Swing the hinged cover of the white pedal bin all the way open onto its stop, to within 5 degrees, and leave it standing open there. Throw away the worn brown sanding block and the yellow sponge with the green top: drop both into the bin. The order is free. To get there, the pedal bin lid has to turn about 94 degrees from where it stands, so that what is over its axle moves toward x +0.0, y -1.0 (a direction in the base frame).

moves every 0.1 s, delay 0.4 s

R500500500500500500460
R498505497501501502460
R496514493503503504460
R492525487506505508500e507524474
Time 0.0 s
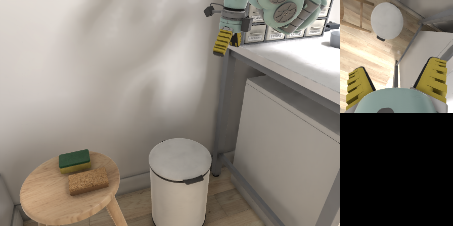C531 R543563451493600503553501585087e570519418

R489532483508507512500e508532463
R487537480510508514460e507535453
R487539478511508514460e504533448
R487539477512508515460e503529445
R488539477513508515460e503524446
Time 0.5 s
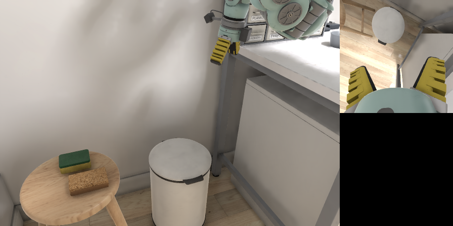C531 R541570448487599508557501582082e572523413

R489540477513508514460e501522448
R490541476514508513460e499524451
R491540475514508513462e497526452
R492541473514509512500
R493540472513509510500
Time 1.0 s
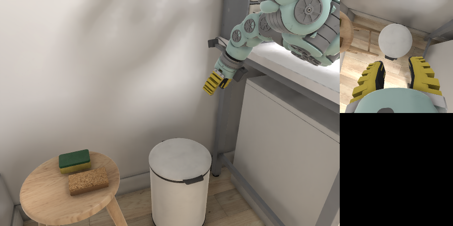C531 R534590437466589529568501574043e574538389

R493541471512509508500
R493540471511509507500
R493537473510509505500
R494535474508509503500
R494529478506508502500
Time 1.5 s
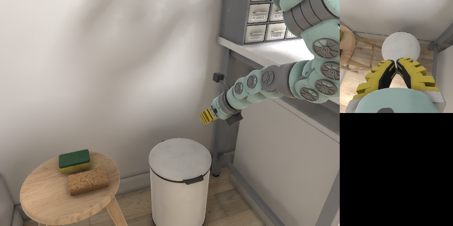C531 R529610425455572553577502563000e572552366

R495522482504506501500
R497513489502504500500
hold
hold
R500500500500500500500
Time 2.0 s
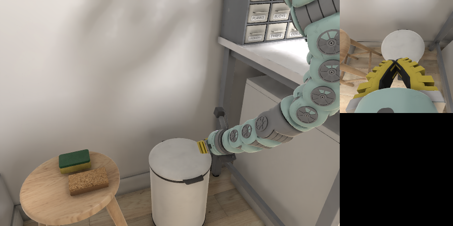C531 R526627412458560568586501552000e567562360

hold
hold
R500501500
R500504500e501504502
R500510500e502510502
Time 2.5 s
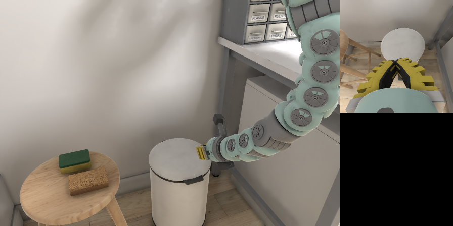C531 R525629410460559570587500550000e564564359

R500516500e501517500
R501521500e500521500
R501526500e498524503
R500528500e497525505
R500525500e498524502
R500522500e500522500
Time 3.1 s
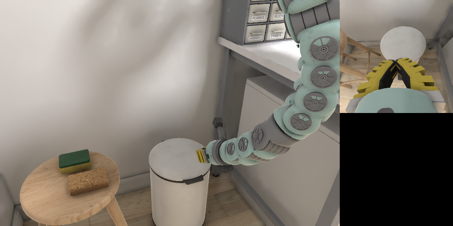C531 R525633410460560570587500550000e565567360

R500522500e500522500
R500523500e500523500
R500523500e500523500
R500521500e501522499
R500521500e501522499
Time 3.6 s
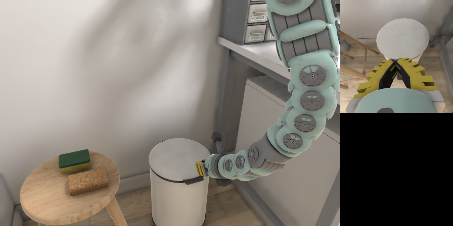C531 R525646410460559570587500550000e564579361

R500522500e500522499
R501524500e499523500
R501522500e500522500
R500520500e501521499
R500521500e501521500
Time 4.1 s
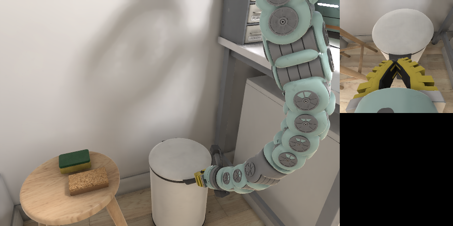C531 R525657410460559570587500550000e564590361

R500523500e500523500
R500522500e501523499
R500518500e502521496
R500513500e503516495
hold
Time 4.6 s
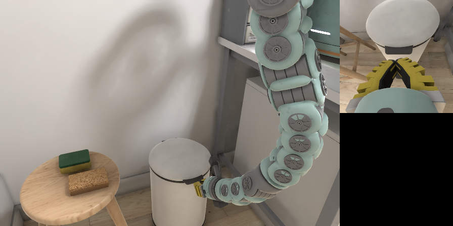C531 R525668410460560570587500550000e564602361

R500502500
hold
hold
R499500500
hold
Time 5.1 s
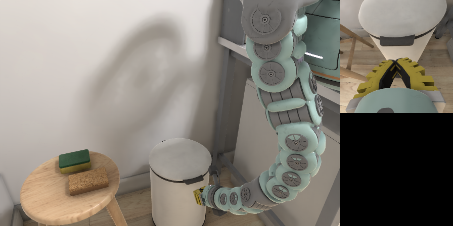C531 R526676410460560570587500550000e565611359

hold
hold
hold
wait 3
R498506507
R496511514
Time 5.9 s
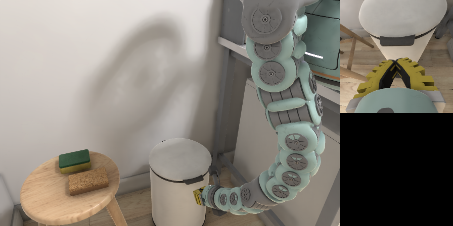C531 R525676410460560570587500550000e565610359

R493509521501500500500
R492504522
R494499517
R497494511
R498487506
R499480504
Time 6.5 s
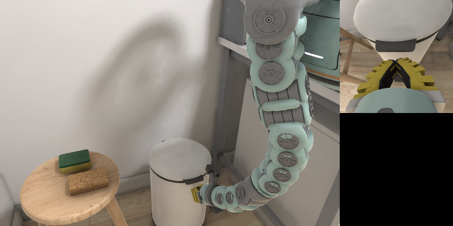C531 R523679416459558570586500550000e562613365

R498471504500499500500
R497465504
R496460506501498501500
R494458508
R493454512501498501500e481487483
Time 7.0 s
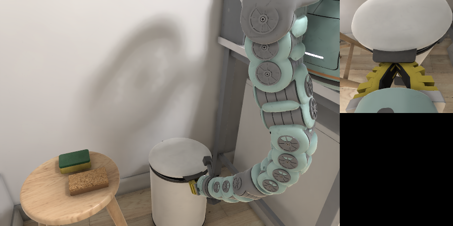C531 R522674420460559570587500550000e562611365

R492451517501498501500e479488493
R491449524501497501500e478489504
R490449529e475492514
R489451534501498502500e481494524
R489456536501497501500
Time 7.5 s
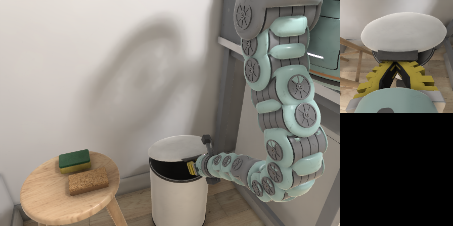C531 R520653424459559569586499551000e555605352

R488460539501496501500
R487463542501496501500e494498546
R485467544501496501500e505498551
R485472544502497501500e514497554
R485477544502497501500e517494555
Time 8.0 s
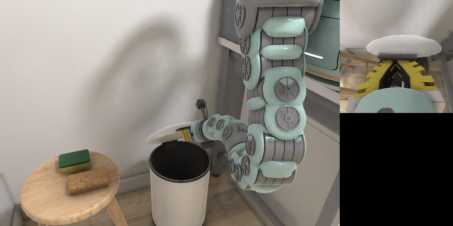C531 R515629439456558568584500555000e544601359

R486482542501497501500e517491555
R487485541501497501500e510489550
R488490538501498501500
R488492533501498501500
R489496528
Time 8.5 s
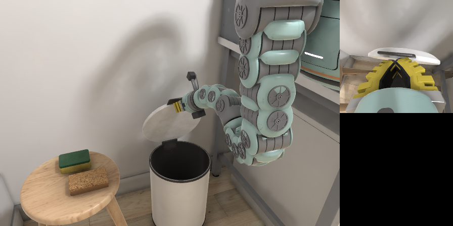C531 R508615460451556567580499560000e546599385

R491498524501498500500
R493499519
R495500514
R496501510500499501500
R497501506
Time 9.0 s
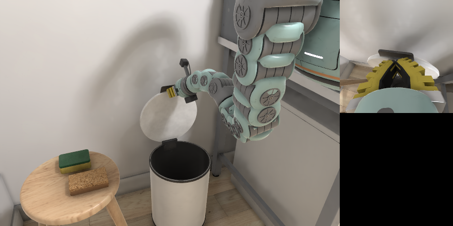C531 R501611478448555565578500563000e546595406

R499501503
hold
hold
R500502491500498499540
R499503478500495499540e505506483
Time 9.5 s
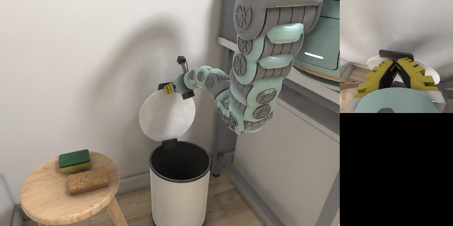C531 R499611483446554564577500564000e544593413

R496506463500491499540e508509475
R491508453500487500540e509509471
R484512450499484500540e508508473
R478511453499481500540e505506479
R474512456499480499540e501506484
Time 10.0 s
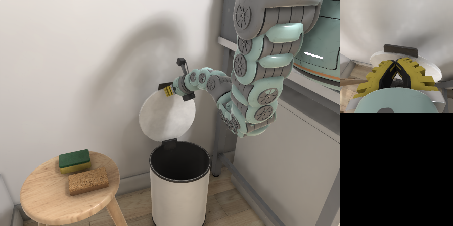C531 R499611478444554562574499567005e545594410

R472512458500480499540
R471513459499480499540
R472512460499480500533
R472512461499481500500e491504494
R472512461500481499500e490504494
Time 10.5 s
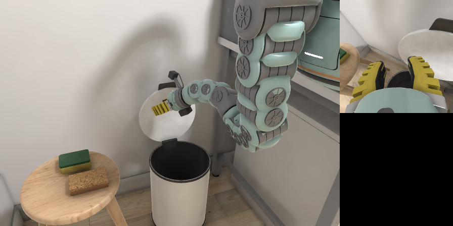C531 R490616455429556543552499586049e548597398

R472512461500481499500e487504496
R472512462499481499500e486504498
R472512462499481499500e484504499
R472512463500481499500e482503500
R472511462500481499500e480503500
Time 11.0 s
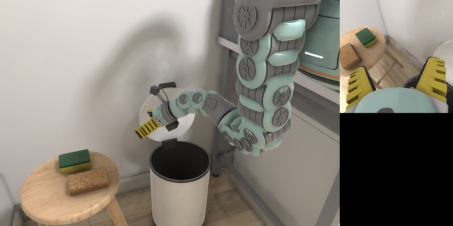C531 R476623435420557518520498598087e545599394

R473511462499481499500e478502501
R474511464499482499500e478502501
R477510467500483499500e478501501
R482508474500487499500e482500500
R488505483500491499500
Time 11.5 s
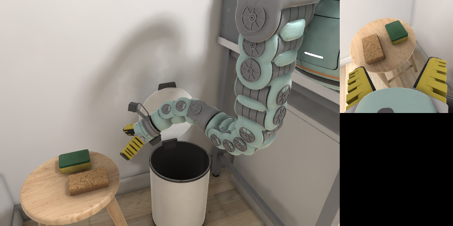C531 R461629415419558490487499599087e537601394

R494503492
hold
hold
hold
hold
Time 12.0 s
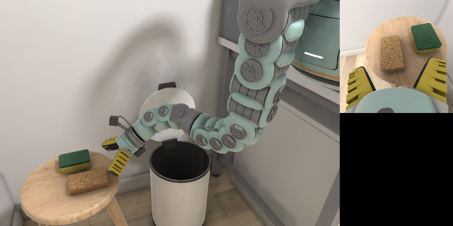C531 R451633402425559471464500593087e527602394

R497507496500500501500
R493514491
R489519488
R488520488500499500489
R489518492
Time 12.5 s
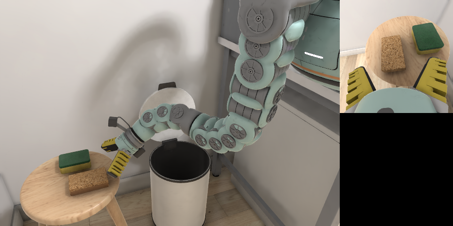C531 R451633401425559471464500593087e526602394

R492514496
R496508499
hold
hold
R501500500500500500471
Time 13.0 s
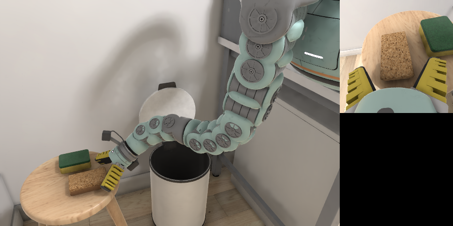C531 R446643396425558470463501593085e522604392

R500500500
hold
hold
hold
hold
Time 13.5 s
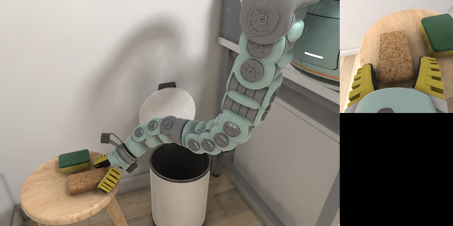C531 R446644396424558470463500593070e521604392

hold
hold
R503489502
R507478505500501500500
R514469512500503500500e516495499
R522468518500507500500
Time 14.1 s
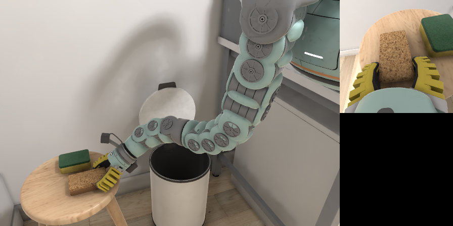C531 R445644396424558470464500593059e521604392

R533477526499511500500
R541491530499515500500
R545500534499517500500e537501494
R544503534500518500500e534501491
R544504534500519500500e532500491
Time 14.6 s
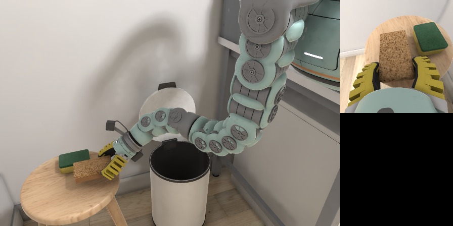C531 R451633401423559475468499595059e527602392

R544505533500519499500e531499492
R545504534500519500500e528498493
R544505535500519500500e524498494
R544508535500519499500e522498495
R543512533500519499500e519500496
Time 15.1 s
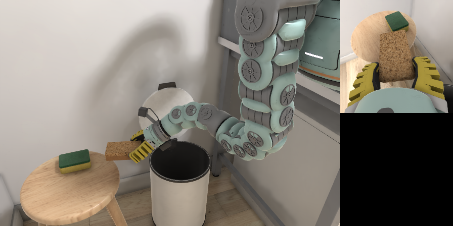C531 R473632417420559497496500600059e545602389

R542519532500519499500e515503496
R540526530501518499500e510506497
R535535525501516499500e503510499
R529542521501515499500e497512501
R523546516500513499500e491514504
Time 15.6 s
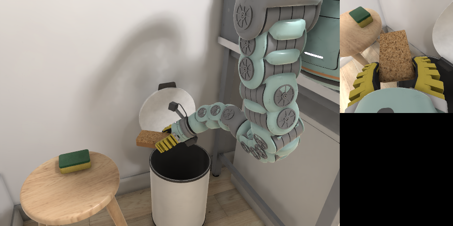C531 R495635434423560522528501596059e557601387

R518544513500511498500e488513507
R513535509500508498500e489510507
R509524506500505498500
R504512503
hold
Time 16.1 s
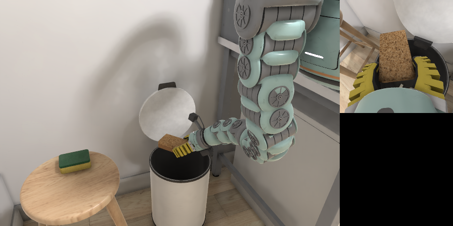C531 R511653446432560541552501585059e557607387

R500501499500500500500
hold
hold
hold
R500500500500500500522
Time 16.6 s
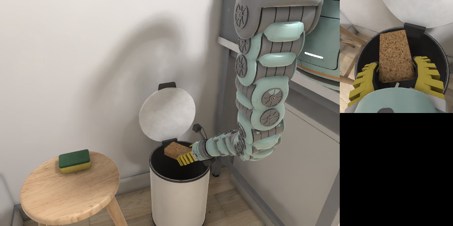C531 R515664449436561547559500581059e554610390

hold
R500500500
hold
hold
hold
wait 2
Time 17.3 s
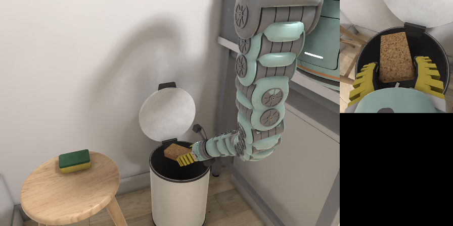C531 R515664449436561547559500581068e554610390

hold
hold
R495489498500498499500
R489477496500495499500
R481464494500491499500
R476456493500489498500e508486500
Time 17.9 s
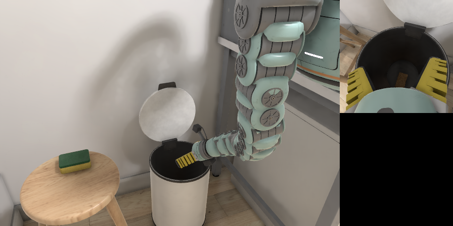C531 R515664449436561547559500581087e554610390

R470451491500488498500e503484504
R468452490499487498500e498484509
R461457488499485498500e490486515
R456464487499483497500e481490519
R450472485499482497500
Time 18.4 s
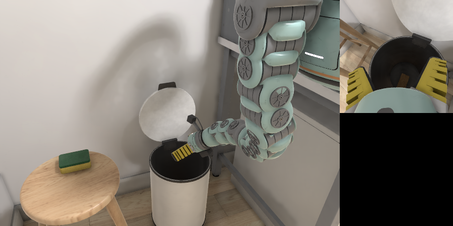C531 R509652446433563539550498587087e558605389

R447480483499482497500
R445488481499482497500
R445494481499482497500e457496518
R445498481499482496500e453495516
R445499482500483496500e451493515
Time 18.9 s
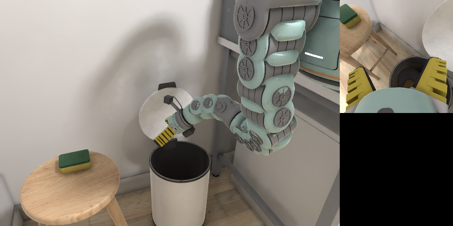C531 R489632439429568521526497597087e552599395

R445500481500483496500e449490513
R446501481500483496500e447487511
R448500481500484496500e446484510
R452500483500485496500e449481508
R463499487500488497500e458483505
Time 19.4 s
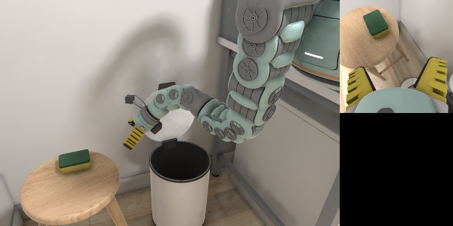C531 R461629430431572498495498600087e530596405

R475499491500492498500
R489500496
hold
R501501501500500500500
hold
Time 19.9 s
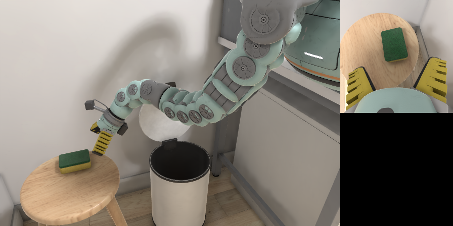C531 R436630420439576479468500595087e504588409

hold
hold
R497507498499502504500
R493515497498505508500
R489523495496507512500
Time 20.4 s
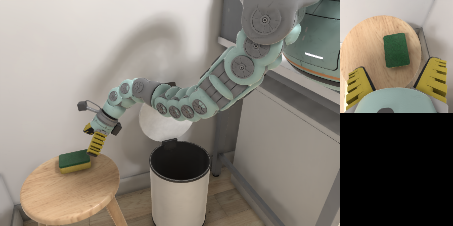C531 R433630419440577477465500594087e500587410

R486525494496507513489
R487523496497506510500
R490518497499505507500
R494510499
hold
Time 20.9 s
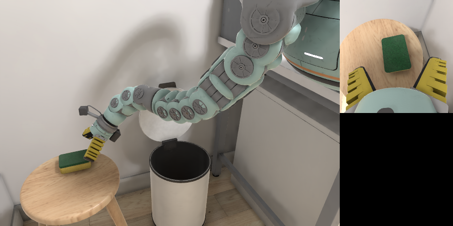C531 R430635418432570478470500595087e501590408

hold
R500501500500500500467
hold
R500500501
hold
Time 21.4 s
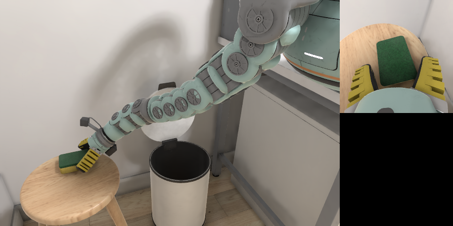C531 R426642417423561481476500597077e498591408

hold
hold
hold
hold
R502492501
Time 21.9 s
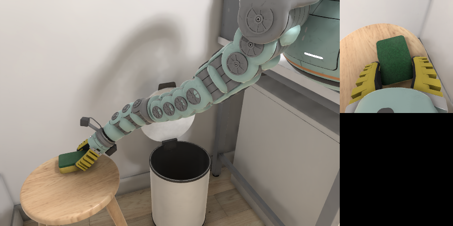C531 R426642417423561481476500597053e497590408

R505484502
R508479502
R513479504500502501500
R519479508500504500500
R523479509500505500500
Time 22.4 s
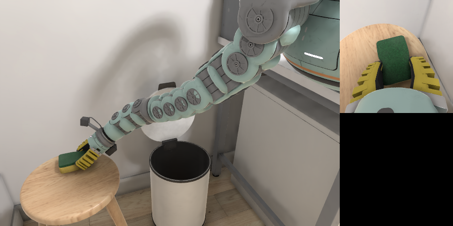C531 R426641417423561481476500597048e498591408

R533485512499508501500
R545494517499512501500
R554500520499515501500
R556503520500516500500e549510488
R555504520500516500500e546508486
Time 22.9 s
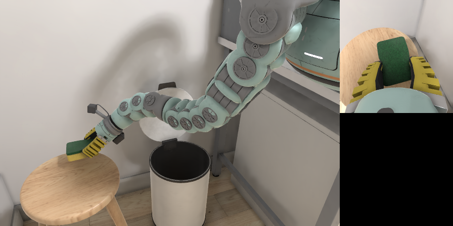C531 R434631420423562485481499598048e509595405

R554503520500516501500e544506485
R554504521500516501500e542503486
R555505521500517501500e540501486
R555508520500517501500e537501485
R554511520500517500500e533501485
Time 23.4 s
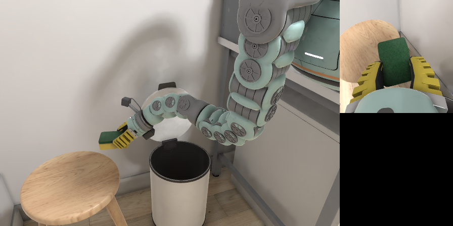C531 R460630429422562505506499600048e533599401

R553518520500517500500e528502486
R550524519500516500500e522504487
R544533517501515500500e514508489
R537542514501513500500e505513492
R529548511501511499500e496516495
